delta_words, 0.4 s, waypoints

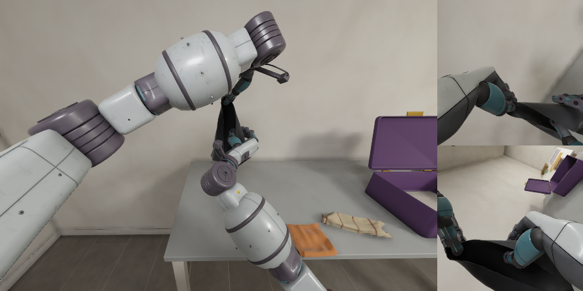R 81 210 607, -15 -21 97, 99 0 15, 18, tips 21 39 153, 30 77 154, 6 77 155. L 36 85 618, -47 81 35, -17 30 -94, 0, tips 20 -50 154, 33 -63 155, 6 -62 154. Base. Head 0 24. Camera 1389, 0 41 91, 100 0 0

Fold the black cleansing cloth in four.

R right 13 down 22 near 3 tipnear 3 ccw 1 close 1t500500500i500500500m500500500 L right 0t504472488i495519492m500508496 B500500500
